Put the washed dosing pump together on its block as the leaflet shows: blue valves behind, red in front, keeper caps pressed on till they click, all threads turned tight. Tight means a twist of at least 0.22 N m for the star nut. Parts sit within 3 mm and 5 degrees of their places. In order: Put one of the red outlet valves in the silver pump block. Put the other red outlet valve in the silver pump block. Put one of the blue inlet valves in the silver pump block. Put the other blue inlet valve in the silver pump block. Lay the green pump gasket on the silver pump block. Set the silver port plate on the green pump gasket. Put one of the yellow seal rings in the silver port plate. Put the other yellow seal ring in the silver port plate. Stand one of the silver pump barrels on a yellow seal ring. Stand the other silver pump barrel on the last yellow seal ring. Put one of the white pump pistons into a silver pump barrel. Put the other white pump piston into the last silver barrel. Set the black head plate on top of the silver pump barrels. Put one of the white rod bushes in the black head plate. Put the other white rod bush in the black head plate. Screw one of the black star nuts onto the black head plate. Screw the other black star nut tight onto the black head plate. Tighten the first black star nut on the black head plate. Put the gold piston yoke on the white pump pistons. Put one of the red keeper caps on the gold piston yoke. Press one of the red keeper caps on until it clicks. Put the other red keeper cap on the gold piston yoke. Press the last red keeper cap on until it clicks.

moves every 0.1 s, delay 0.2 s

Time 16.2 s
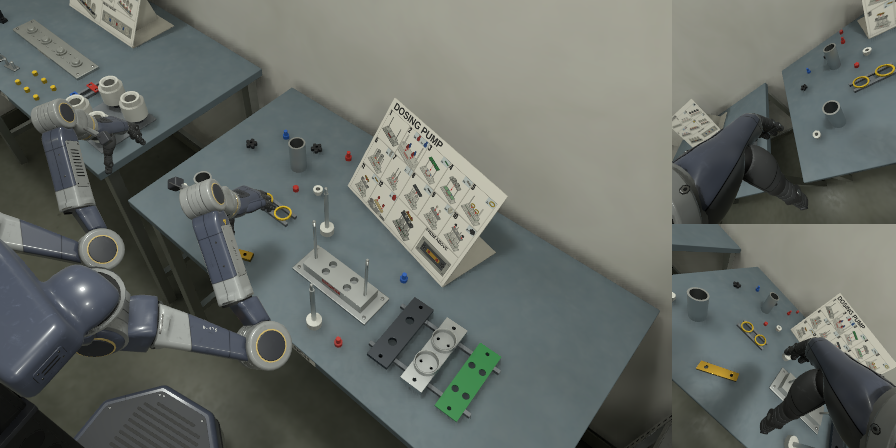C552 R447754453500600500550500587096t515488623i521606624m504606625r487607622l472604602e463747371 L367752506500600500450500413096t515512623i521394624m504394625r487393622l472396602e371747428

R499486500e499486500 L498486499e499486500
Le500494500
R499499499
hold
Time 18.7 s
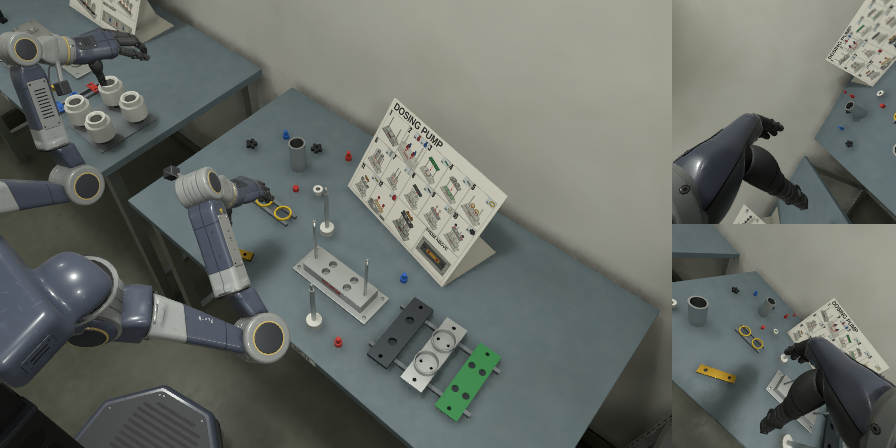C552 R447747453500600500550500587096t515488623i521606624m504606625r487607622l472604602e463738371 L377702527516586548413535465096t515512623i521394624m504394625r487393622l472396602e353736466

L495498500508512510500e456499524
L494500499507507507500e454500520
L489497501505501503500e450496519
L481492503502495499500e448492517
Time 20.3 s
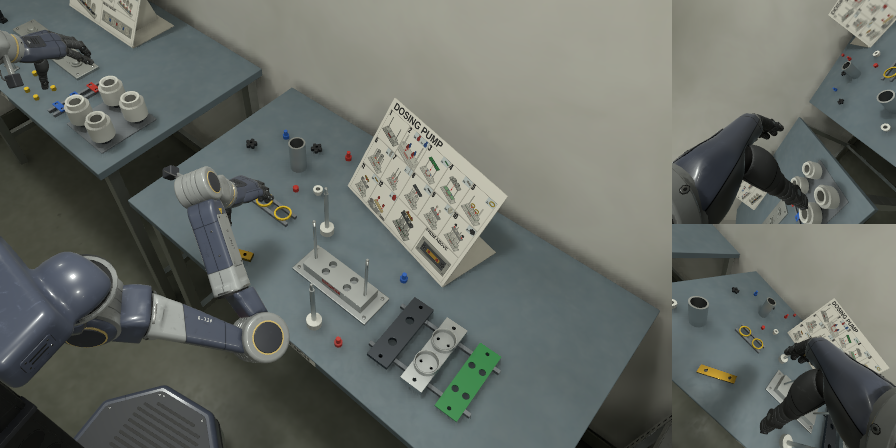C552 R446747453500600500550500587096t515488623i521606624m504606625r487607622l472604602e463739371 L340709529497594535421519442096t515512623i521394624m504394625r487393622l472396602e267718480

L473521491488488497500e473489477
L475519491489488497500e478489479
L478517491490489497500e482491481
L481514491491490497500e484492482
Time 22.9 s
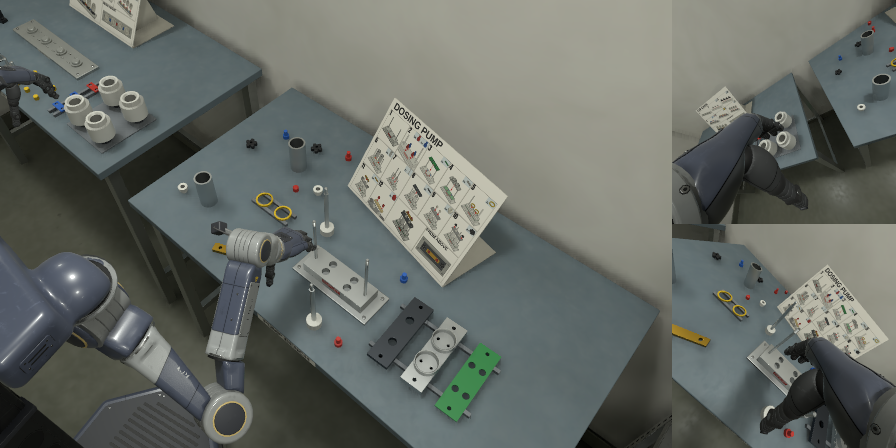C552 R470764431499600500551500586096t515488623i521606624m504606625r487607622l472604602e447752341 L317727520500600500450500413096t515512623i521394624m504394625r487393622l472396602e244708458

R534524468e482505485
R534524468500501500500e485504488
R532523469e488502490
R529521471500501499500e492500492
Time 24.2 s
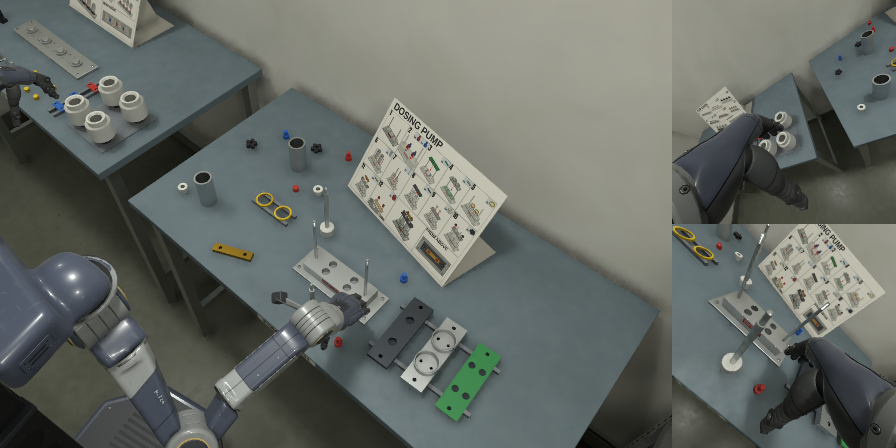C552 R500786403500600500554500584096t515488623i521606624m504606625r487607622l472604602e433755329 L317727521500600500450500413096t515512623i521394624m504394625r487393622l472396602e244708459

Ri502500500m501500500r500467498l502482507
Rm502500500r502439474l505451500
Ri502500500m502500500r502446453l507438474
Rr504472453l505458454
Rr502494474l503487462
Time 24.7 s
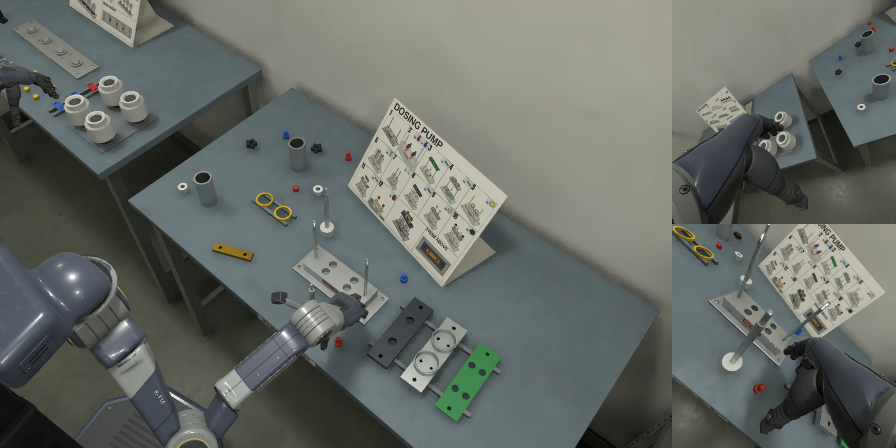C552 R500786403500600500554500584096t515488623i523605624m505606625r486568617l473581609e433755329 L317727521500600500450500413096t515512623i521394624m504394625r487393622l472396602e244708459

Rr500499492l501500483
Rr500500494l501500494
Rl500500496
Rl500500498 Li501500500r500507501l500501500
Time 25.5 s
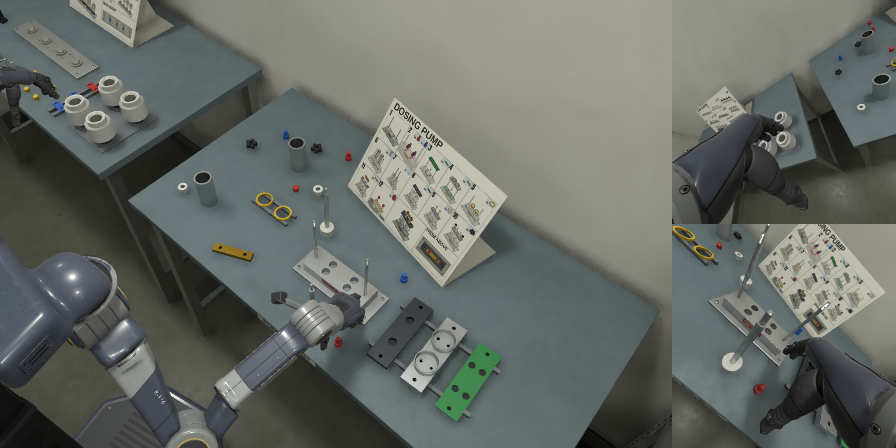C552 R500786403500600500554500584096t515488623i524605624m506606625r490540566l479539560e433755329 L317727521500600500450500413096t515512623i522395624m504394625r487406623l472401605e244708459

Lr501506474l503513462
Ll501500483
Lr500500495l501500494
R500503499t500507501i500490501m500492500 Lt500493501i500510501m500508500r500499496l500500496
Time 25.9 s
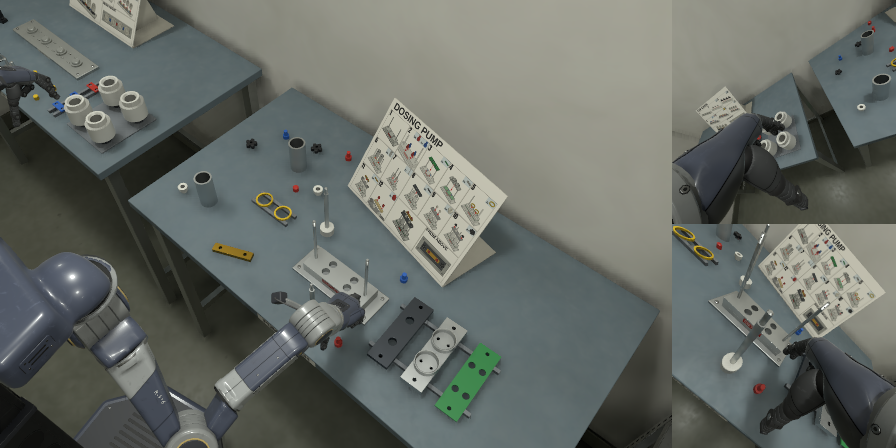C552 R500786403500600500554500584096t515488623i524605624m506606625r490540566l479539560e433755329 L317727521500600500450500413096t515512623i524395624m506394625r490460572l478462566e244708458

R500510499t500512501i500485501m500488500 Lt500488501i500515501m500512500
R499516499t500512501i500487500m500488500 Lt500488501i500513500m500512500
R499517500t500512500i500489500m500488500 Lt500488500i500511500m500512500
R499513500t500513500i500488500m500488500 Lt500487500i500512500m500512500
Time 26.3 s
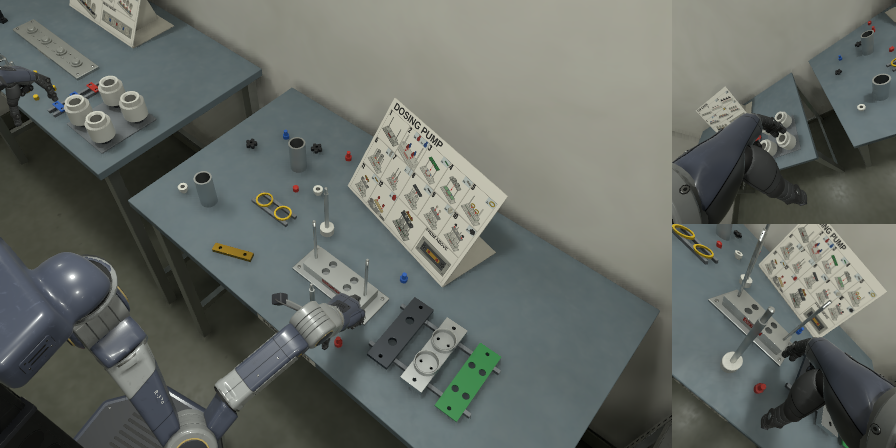C552 R500787403500600500554500584093t515492624i524599626m506602625r490540566l479539560e432756329 L317727521500600500450500413093t515508624i524401626m506399625r490460567l479461560e244708459

R499506499t500513500i500488500m500488500 Lt500487500i500512500m500512500
Rt500512500i500488500m500488500 Lt500488500i500512500m500512500
Rt500511500i500488500m500488500 Lt500489500i500512500m500512500
Rt500509500i500495500m500488500 Lt500490500i500505500m500511500
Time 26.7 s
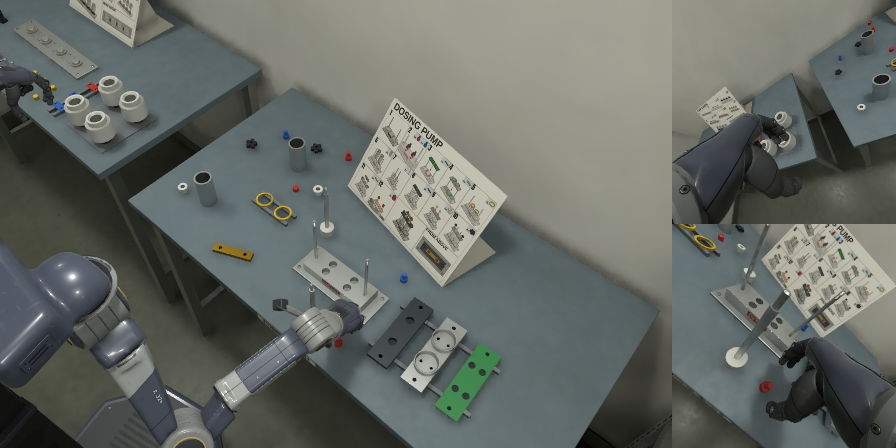C552 R500794403500600500554500584060t515508624i524582625m506585625r490540566l479539560e430758331 L317727521500600500450500413060t515492624i524418625m506415625r490460566l478461559e244708459

Rt500508500i500496500m500495500 Lt500492500i500504500m500505500
Rt500503500m500496500 Lt500497500m500504500
Rt500499500i500499500m500499500
Rt500505499i499496499m500495499r500500499l500500499 Lt501491498i499506499m500506498r500500498l501500499
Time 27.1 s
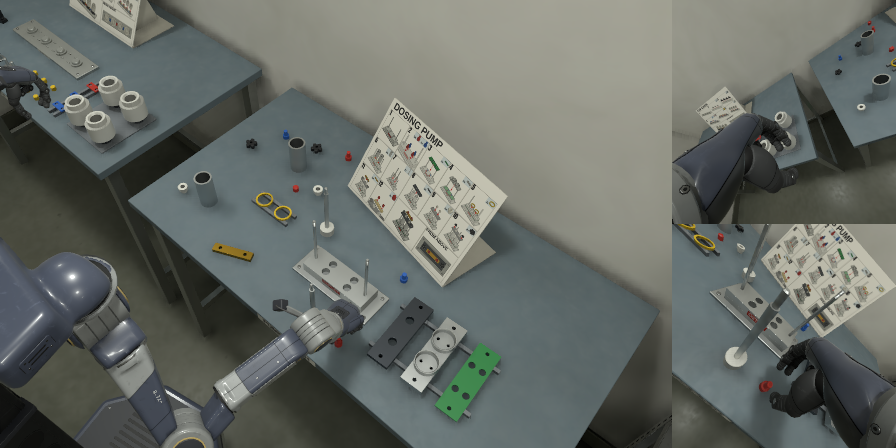C552 R500794403500600500554500584033t515523624i524570625m506570625r490540566l479539560e430758331 L317727521500600500450500413032t515477624i524430625m506430625r490460566l478461559e244708459

Rt500502500i500499500m500499500r500500501l500501500 Lt500499500i500501500m501500500r500501500l501500500
Rt500505499i500498499m500498499r500501500 Li500499500
Rt500499500i500502500m500502500r500500501l500500501 Lm500498501r500500501l500500501
hold
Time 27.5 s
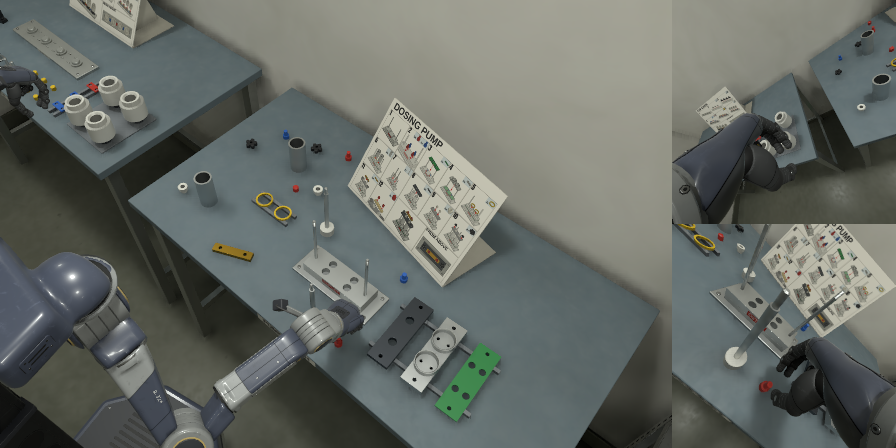C552 R500794403500600500554500584026t515526624i523567625m506567625r490540566l479539559e430758331 L317727521500600500450500413022t516471624i523434625m506434624r490460565l479461559e244708459

L499499498
hold
R499499498
hold
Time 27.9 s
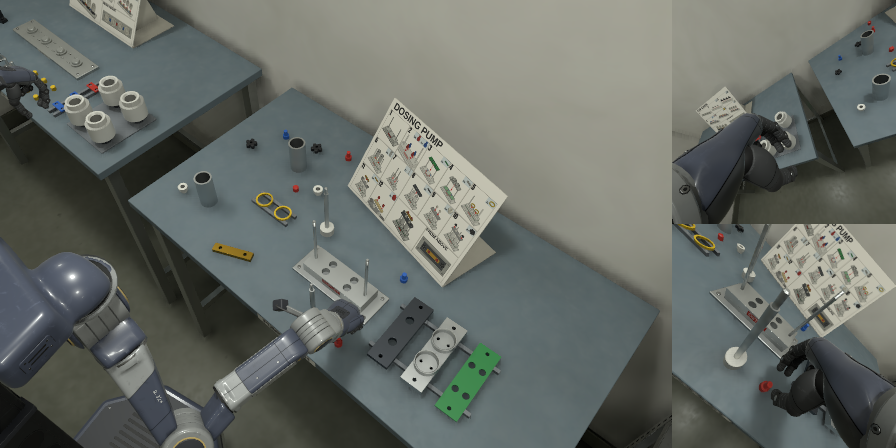C552 R500794403500600500554500584028t515525624i523568625m506568625r490540566l478539560e430758331 L317727520500600500450500413028t515475624i524432625m506432625r490460566l479461560e244708458

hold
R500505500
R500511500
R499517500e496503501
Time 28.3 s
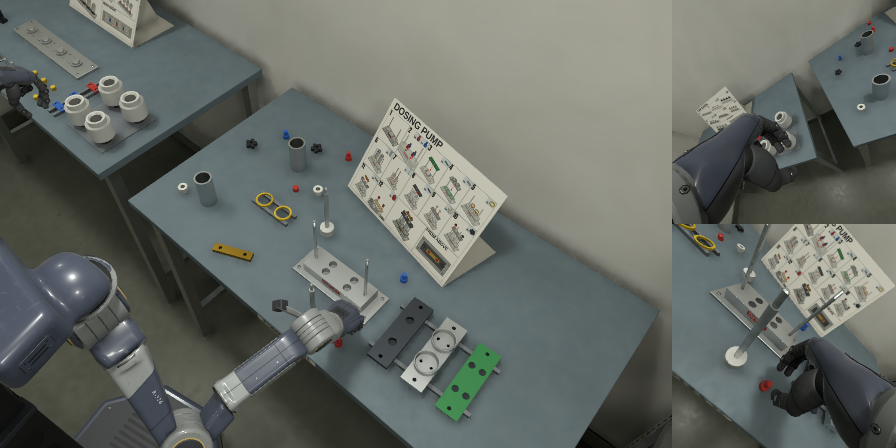C552 R500794402500600500554500584028t515525624i523569625m506568625r490540567l478539560e430758330 L317727520500600500450500413028t515475624i524432625m506432625r490460566l479461560e244708458

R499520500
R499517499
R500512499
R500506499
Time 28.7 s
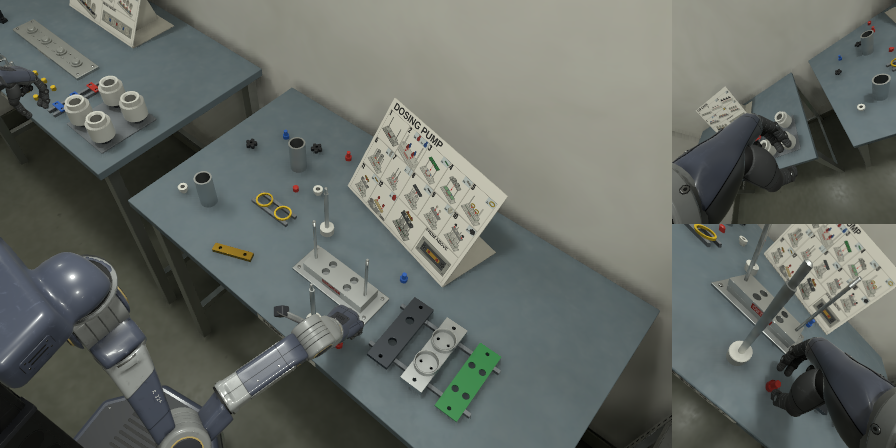C552 R500801403500600500554500584028t515525624i523569625m506568625r490540567l478539560e428760331 L317727520500600500450500413028t515475624i524432625m506432625r490460566l479461560e244708458

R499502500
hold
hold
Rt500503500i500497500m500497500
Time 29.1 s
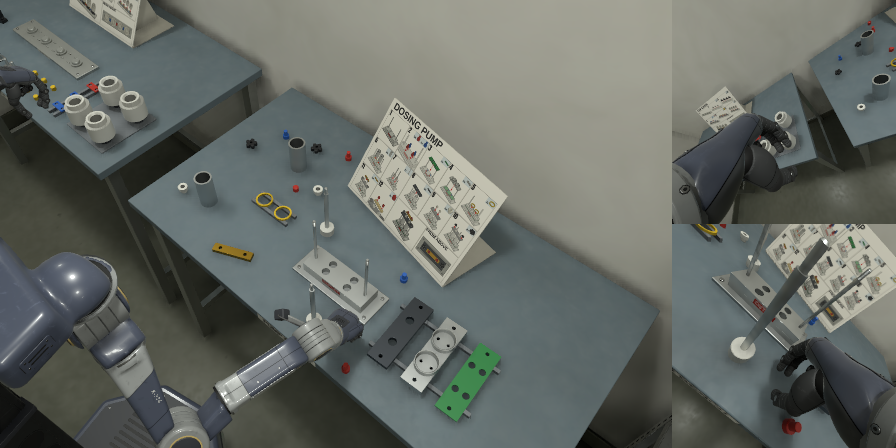C552 R500804403500600500554500584028t515525624i523569625m506568625r490540567l478539560e427760332 L317727520500600500450500413028t515475624i524432625m506432625r490460566l479461560e244708458

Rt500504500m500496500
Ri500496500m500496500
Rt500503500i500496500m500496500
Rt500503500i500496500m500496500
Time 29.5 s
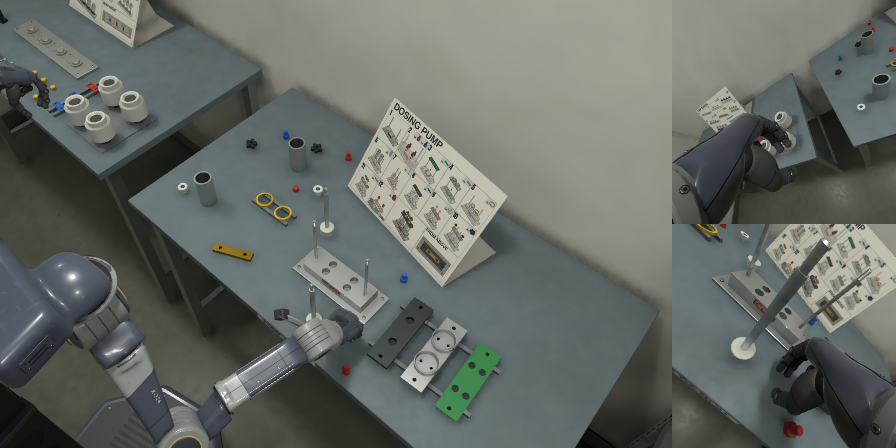C552 R500804403500600500554500584023t515528624i523566625m506565625r490540567l478539560e427761332 L317727520500600500450500413028t515475624i524432625m506432625r490460566l479461560e244708458

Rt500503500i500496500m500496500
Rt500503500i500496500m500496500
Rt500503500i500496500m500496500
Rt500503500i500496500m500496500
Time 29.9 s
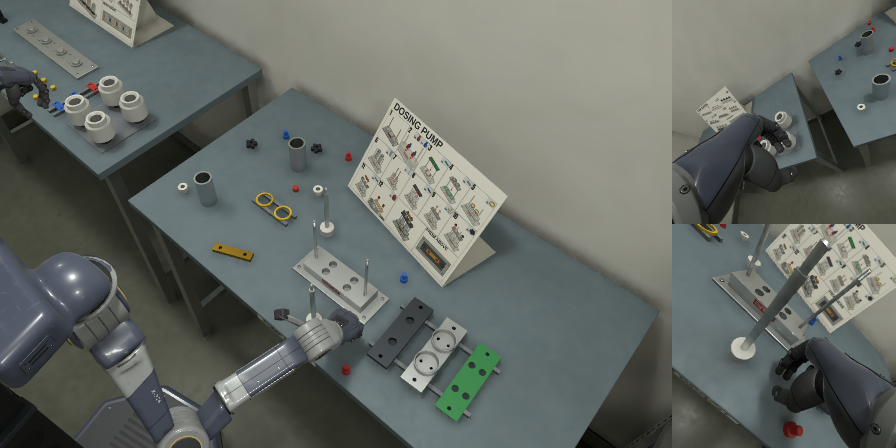C552 R500804403500600500554500584014t515532624i523561625m506560625r490540567l478539560e427761332 L317727520500600500450500413028t515475624i524432625m506432625r490460566l479461560e244708458

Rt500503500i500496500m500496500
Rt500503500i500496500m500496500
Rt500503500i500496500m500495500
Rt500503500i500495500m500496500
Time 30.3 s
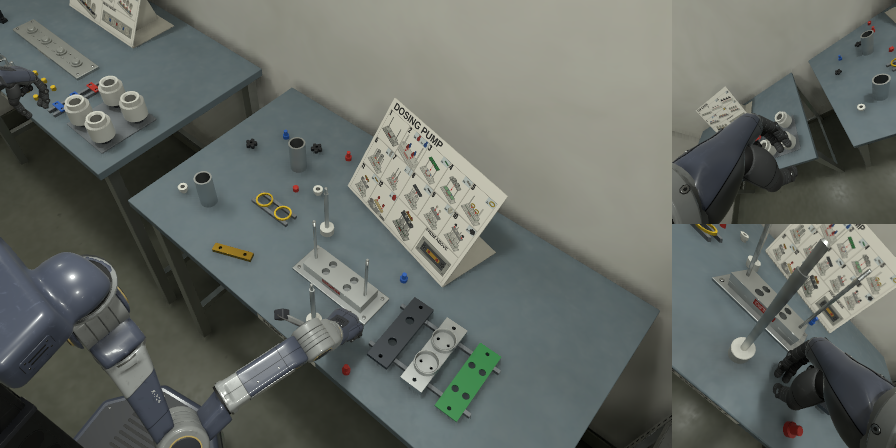C552 R500804403500600500554500584006t515535624i524556625m506555625r490540567l478539560e427761332 L317727520500600500450500413028t515475624i524432625m506432625r490460566l479461560e244708458

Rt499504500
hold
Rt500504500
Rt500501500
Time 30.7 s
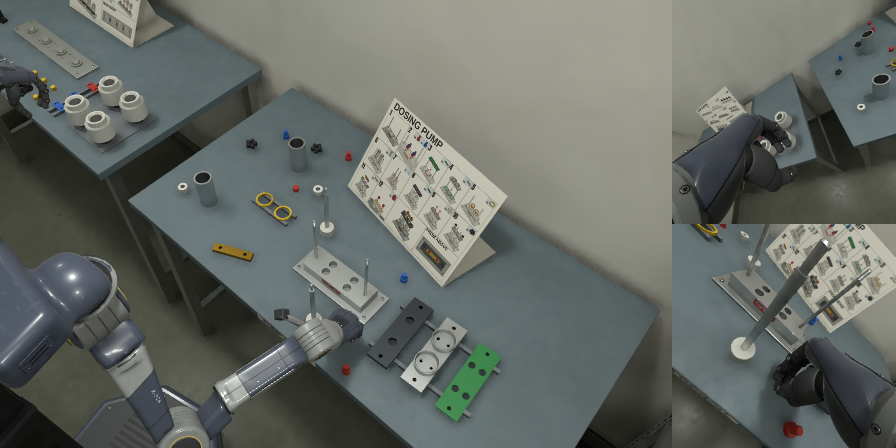C552 R500804403500600500554500584000t515539624i524551625m506551625r490540567l478539560e427761332 L317727520500600500450500413028t515475624i524432625m506432625r490460566l479461560e244708458

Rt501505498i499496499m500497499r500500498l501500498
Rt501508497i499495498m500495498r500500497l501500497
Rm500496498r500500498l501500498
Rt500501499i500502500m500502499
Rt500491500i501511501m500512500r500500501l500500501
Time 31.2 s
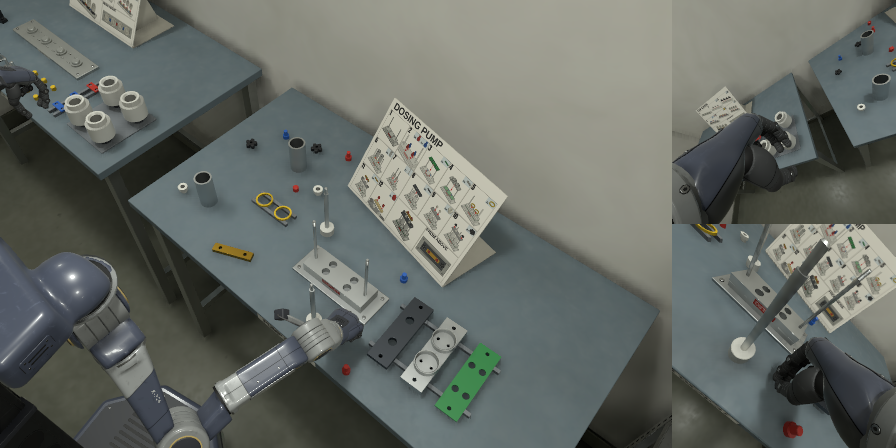C552 R500804403500600500554500584000t515541624i524549625m506550625r490540564l479539558e427761332 L317727520500600500450500413028t515475624i524432625m506432625r490460566l479461560e244708458

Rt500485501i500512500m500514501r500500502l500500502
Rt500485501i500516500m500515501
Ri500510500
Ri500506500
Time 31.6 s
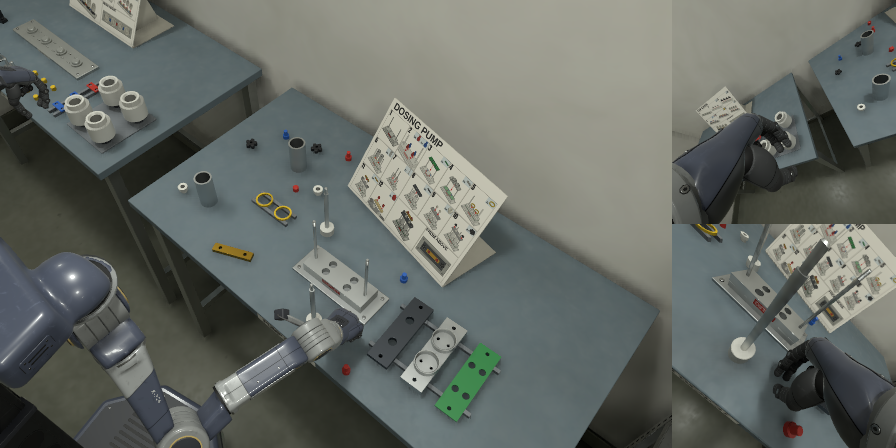C552 R500804403500600500554500584015t515531624i524560625m506562625r490540565l479539559e427761332 L317727520500600500450500413028t515475624i524432625m506432625r490460566l479461560e244708458

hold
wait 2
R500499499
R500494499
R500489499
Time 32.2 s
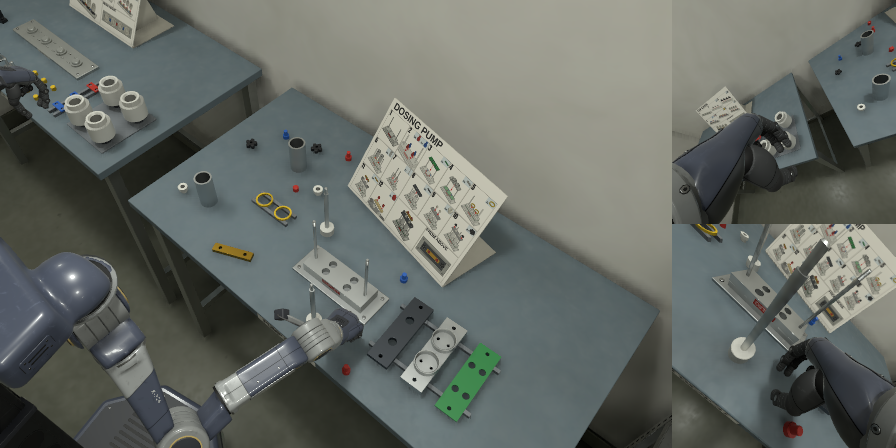C552 R500804403500600500554500584028t515525624i524568625m506568625r490540566l479539560e427761332 L317727520500600500450500413028t515475624i524432625m506432625r490460566l479461560e244708458

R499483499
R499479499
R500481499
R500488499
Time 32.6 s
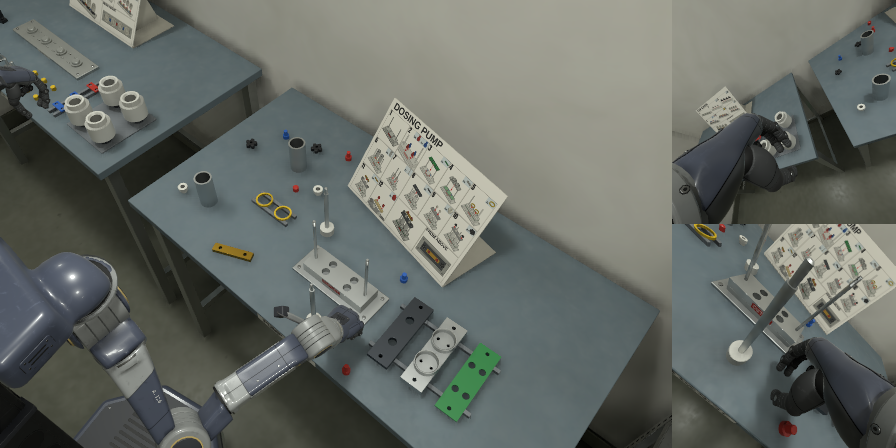C552 R500800403500600500554500584029t515525624i524568625m506568625r490540566l479539560e428760331 L317727520500600500450500413028t515475624i524432625m506432625r490460566l479461560e244708458

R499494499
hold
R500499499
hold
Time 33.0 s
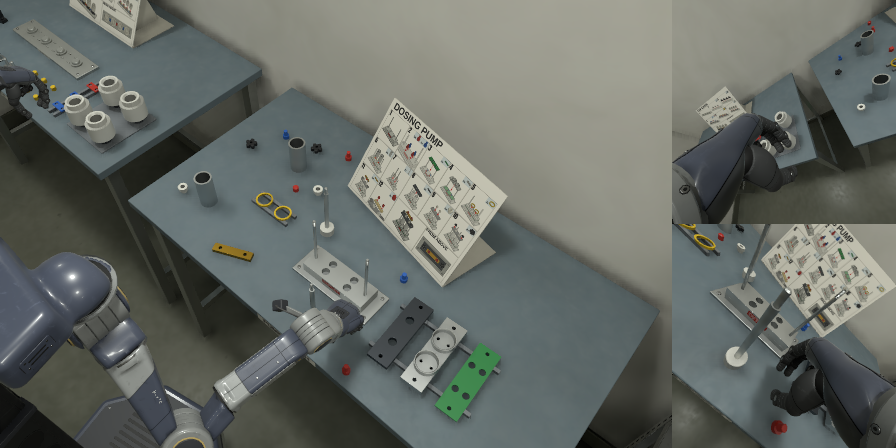C552 R500794403500600500554500584029t515525624i524568625m506568625r490540566l479539560e430758331 L317727520500600500450500413028t515475624i524432625m506432625r490460566l479461560e244708458

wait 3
R501500494
R503500487e495503500
R505499479e490508504
R506500473e488511508
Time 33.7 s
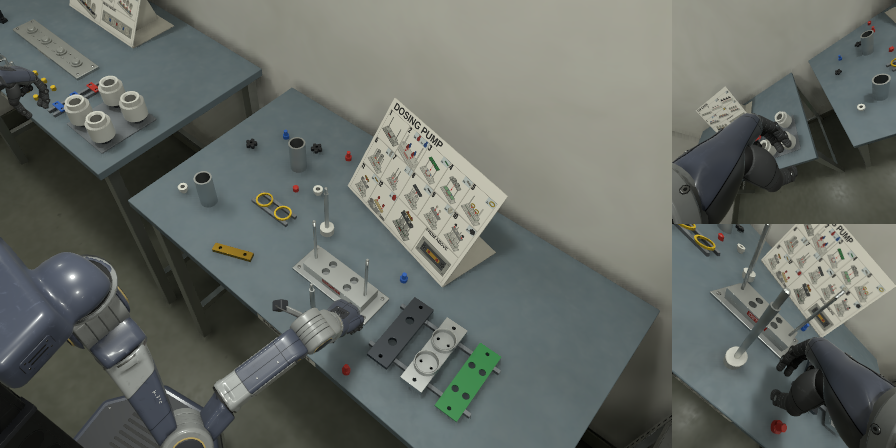C552 R500794402500600500554500584029t515525624i524568625m506568625r490540566l479539560e430758330 L317727520500600500450500413028t515475624i524432625m506432625r490460566l479461560e244708458

R507500471e489509507
R506500473e492506506
R505499479e495504504
R503500486e498503503
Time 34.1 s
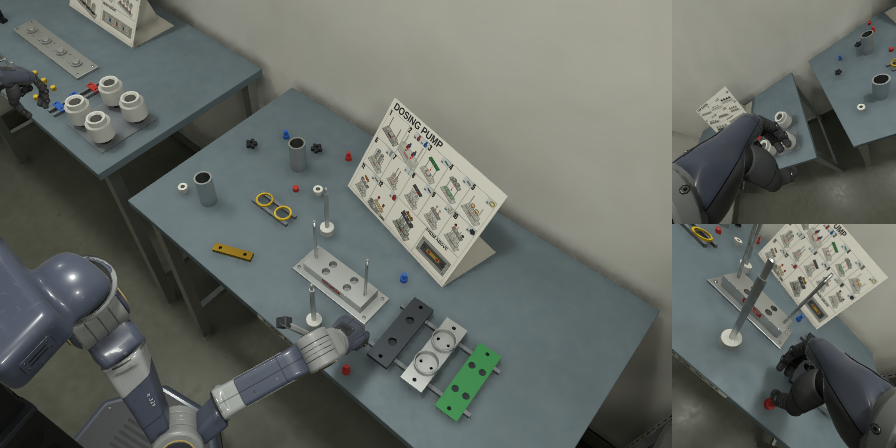C552 R503794392500600500554500584029t515525624i524568625m506568625r490540566l479539560e425762333 L317727520500600500450500413028t515475624i524432625m506432625r490460566l479461560e244708458

R501500493
hold
R500499499
hold
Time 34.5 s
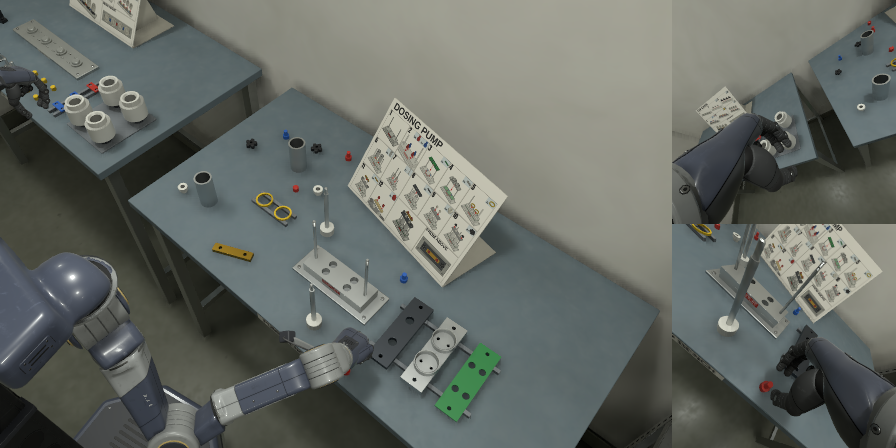C552 R504794385500600500554500584029t515525624i524568625m506568625r490540566l479539560e424763334 L317727520500600500450500413028t515475624i524432625m506432625r490460566l479461560e244708458

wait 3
R499505499
R499511500500501500500e495506509
R499516500e493509515
R499519500e492510516
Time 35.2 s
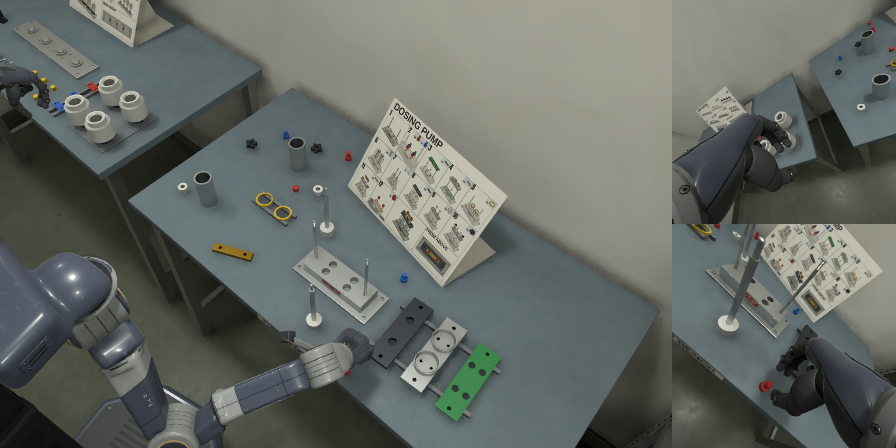C552 R504795385500600500554500584029t515525624i524568625m506568625r490540566l479539560e424763334 L317727520500600500450500413028t515475624i524432625m506432625r490460566l479461560e244708458

R500517499e494508513
R500512499e496505509
R500506499
hold
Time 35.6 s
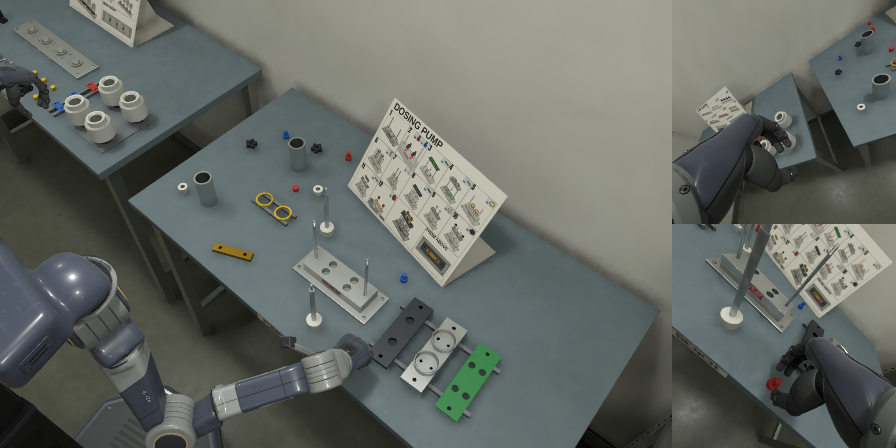C552 R504801385500600500555500584029t515525624i524568625m506568625r490540566l479539560e421767340 L317727520500600500450500413028t515475624i524432625m506432625r490460566l479461560e244708458

hold
hold
Rt500505500i500496500m500495500
hold
Rt500505500i500495500m500495500
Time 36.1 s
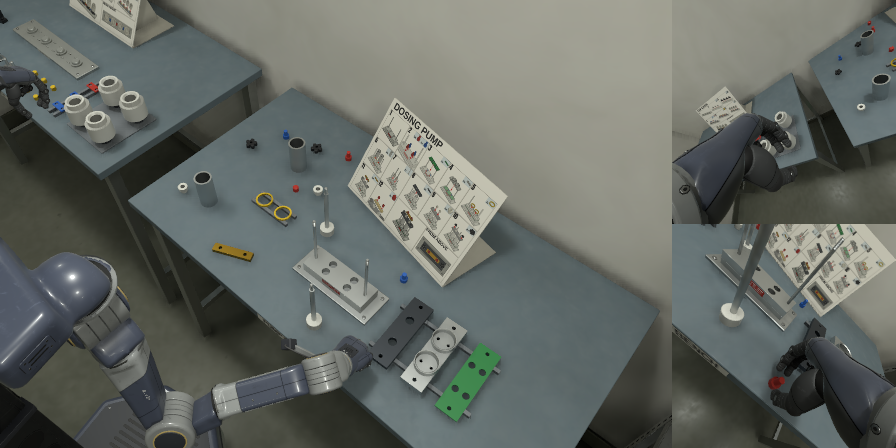C552 R504804385500600500555500584028t515525624i524568625m506568625r490540566l479539560e420768342 L317727520500600500450500413028t515475624i524432625m506432625r490460566l479461560e244708458

Rt500504500i500495500m500495500
Rt500504500i500495500m500495500
Rt500504500i500495500m500495500
Rt500504500i500495500m500495500
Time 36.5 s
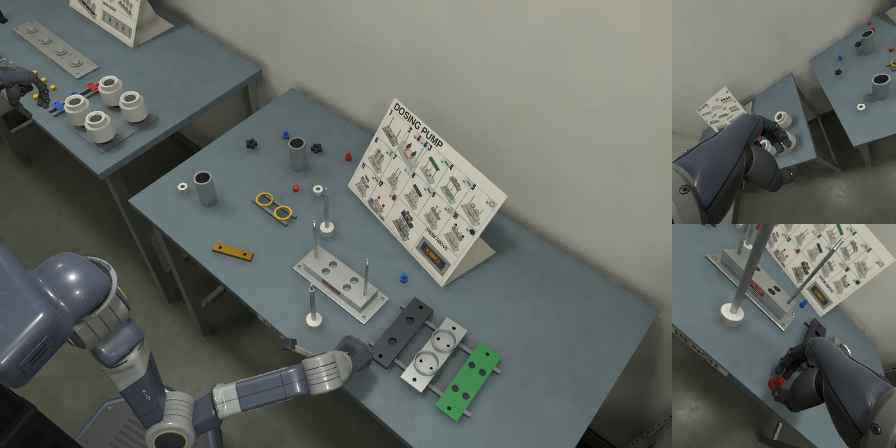C552 R504804385500600500555500584015t515531624i524562625m506561625r490540566l479539560e420768342 L317727520500600500450500413028t515475624i524432625m506432625r490460566l479461560e244708458

Rt500504500i500495500m500495500
Rt500504500i500495500m500494500
Rt499499500i500495500m500500499
R499500499t500503499i499499500m500498499
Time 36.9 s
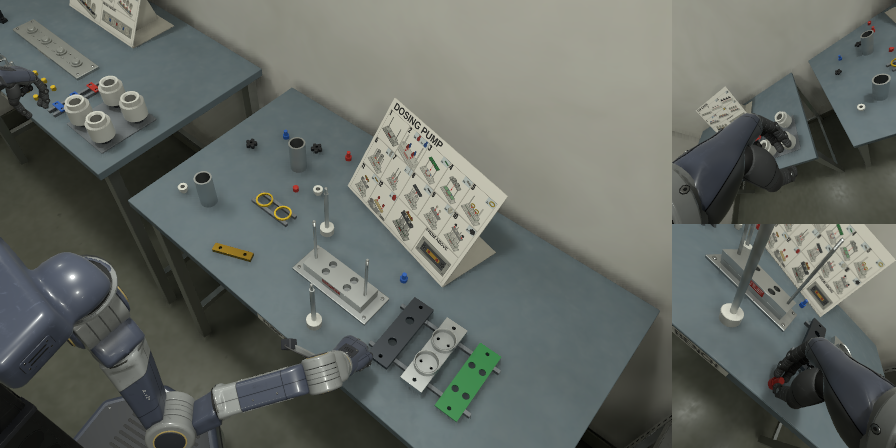C552 R504804385500600500555500584006t516535625i524556626m506556626r490540566l479539560e420768342 L317727520500600500450500413028t515475624i524432625m506432625r490460566l479461560e244708458

Rt500509498i499498499m500496498r500501498l500500499
Rt501510497r500500497l500500497
Rt501507498r500500497
Rt500506498r500500497l501500497
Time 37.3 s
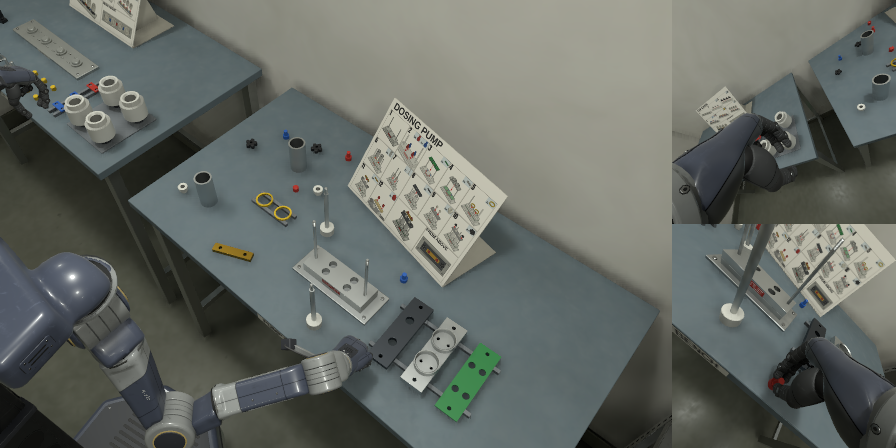C552 R504804385500600500555500584004t515536625i524554626m507556626r490540565l479539559e420768342 L317727520500600500450500413028t515475624i524432625m506432625r490460566l479461560e244708458

Rr500500497
Rl500501498
Ri499498499r500501498l500501498
hold
R500495499
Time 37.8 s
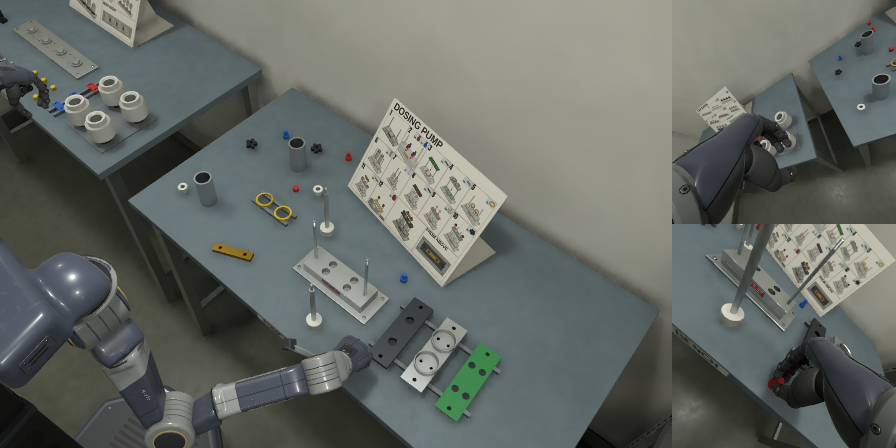C552 R504804385500600500555500584004t516536625i524554626m507556626r490540561l479540555e420768342 L317727520500600500450500413028t515475624i524432625m506432625r490460566l479461560e244708458

R500487499r499501499e502501505
R499475501e505501510
R498463504e510500512
R497456511e515498510
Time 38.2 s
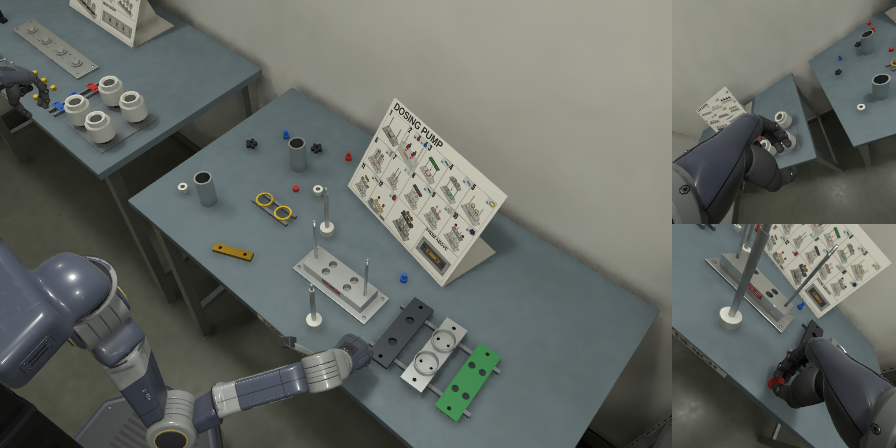C552 R504800385500600500555500584005t516536625i524555625m507556626r490541559l479540554e421768342 L317727520500600500450500413028t515475624i524432625m506432625r490460566l479461560e244708458

R495456523
R493464535t500507498m499495498r500501499l500501499
R492475544t500506498m499496498
R490483550
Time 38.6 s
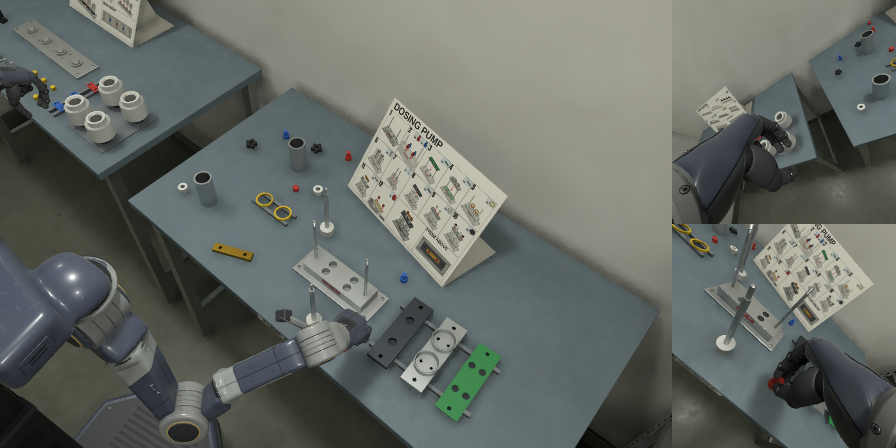C552 R503782393500600500555500584004t516536625i524555625m507556626r490541559l479540554e426767346 L317727520500600500450500413028t515475624i524432625m506432625r490460566l479461560e244708458

R489486552
R489488552
R489489552
R490491552e521489518
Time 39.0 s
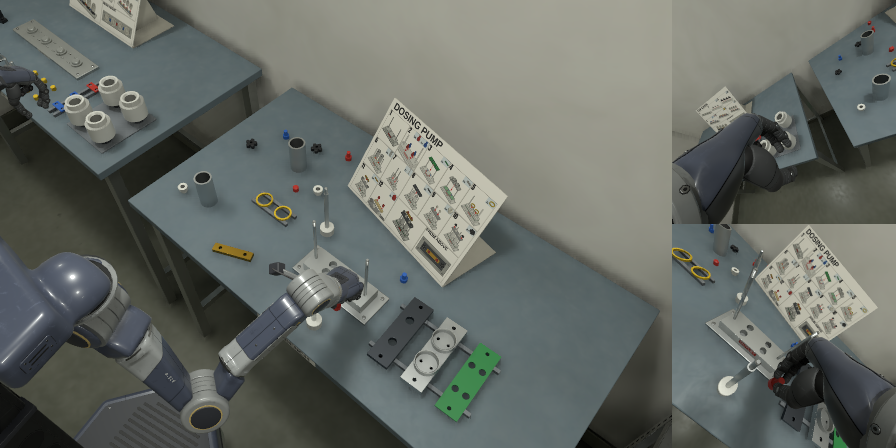C552 R499775415500600500555500584004t516536624i524555625m506555626r490542558l478541553e434764351 L317727520500600500450500413028t515475624i524432625m506432625r490460566l479461560e244708458

R490494552
R491502546500499499500
R492514537t500508498i500497499m500496498
R495527525m500495498r500500499l500500499
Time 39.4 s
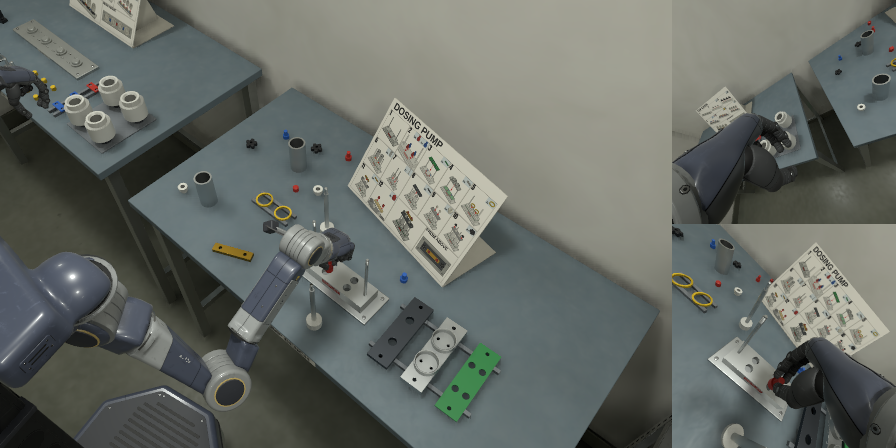C552 R495772436500600499555501584004t516536624i524555625m506555626r490542558l478541553e443760360 L317727520500600500450500413028t515475624i524432625m506432625r490460566l479461560e244708458

R497538513t500509498
R498537505r500501498
R499527500l500500499
R500515499t499506498i499497499
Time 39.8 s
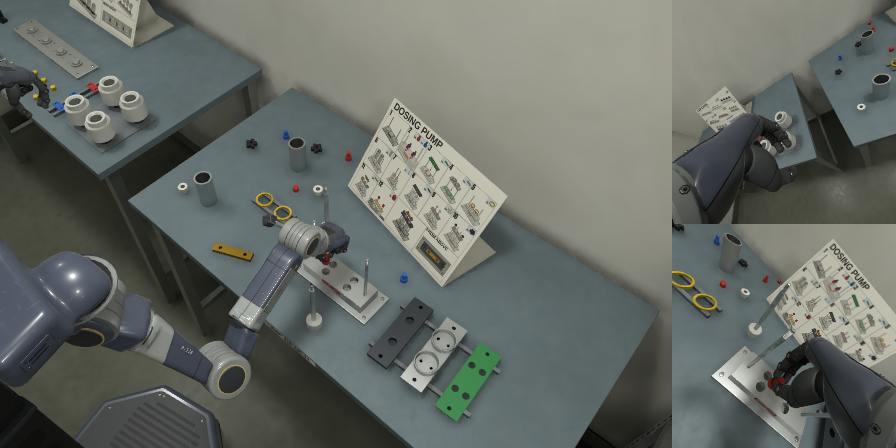C552 R493785448500600499554501584004t516537625i524555625m506555626r490542557l478541552e442761365 L317727520500600500450500413028t515475624i524432625m506432625r490460566l479461560e244708458

R500506498t499505498i499498499m500496498r500500501l501500500
Rr500499501l501500501
hold
Rt500506498r500500501
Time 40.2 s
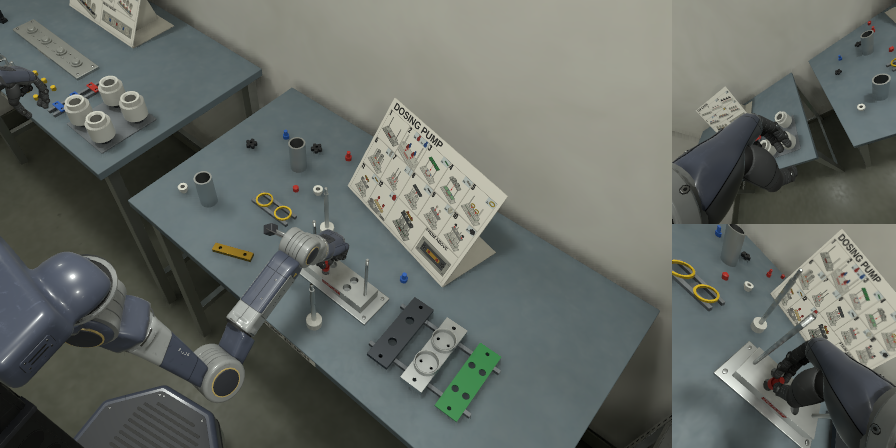C552 R493790448500600499554500584004t515536625i524554625m506555626r490543557l478541551e439763365 L317727520500600500450500413028t515475624i524432625m506432625r490460566l479461560e244708458

hold
hold
hold
R500501500
R500502500500500501500
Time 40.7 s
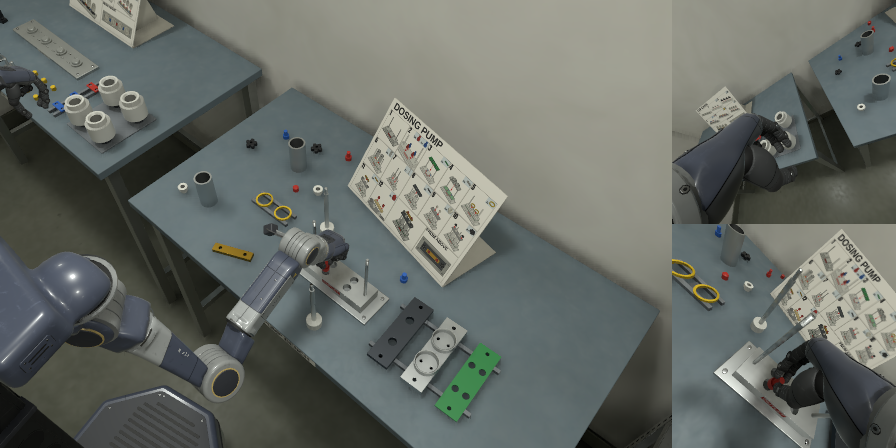C552 R493790448500600499554500584004t515536624i524555625m506555626r490543558l478541552e438764365 L317727520500600500450500413028t515475624i524432625m506432625r490460566l479461560e244708458

R500505500
R500508500
R499511499
R499512499
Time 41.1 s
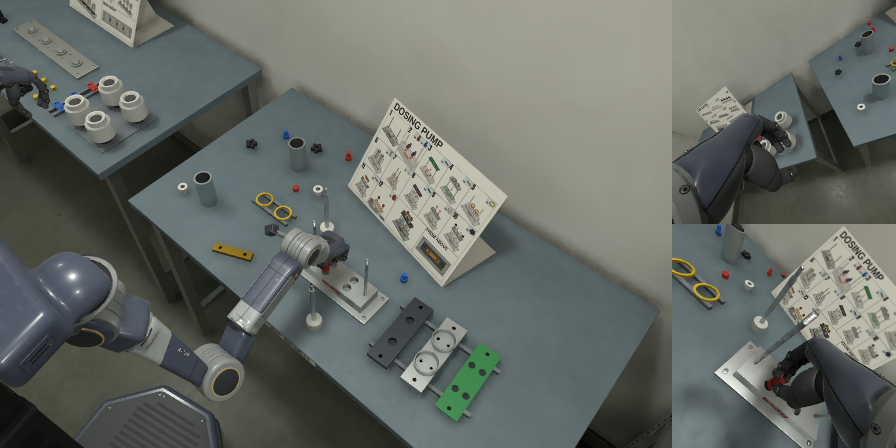C552 R493792449499600499554501584004t515536624i524555625m506555626r490543558l478541552e439763365 L317727520500600500450500413028t515475624i524432625m506432625r490460566l479461560e244708458

R500512499e499501498
R500510499
hold
hold
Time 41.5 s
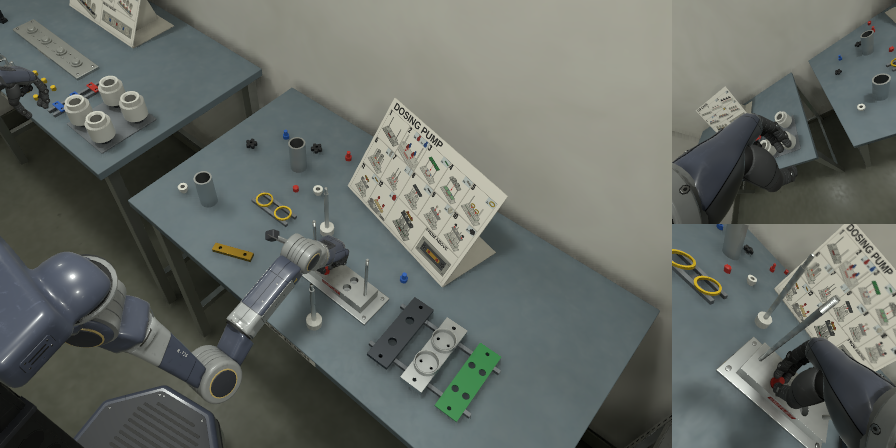C552 R493797449499600499554501584004t515536624i524555625m506555626r490543558l478541552e437764365 L317727520500600500450500413028t515475624i524432625m506432625r490460566l479461560e244708458

hold
Rt500503499i500499500m500498499 L504505500
Rt500501500i500499500m500499500 L510512503500499500500
Rt500498500i500502500m500501500 L518521506
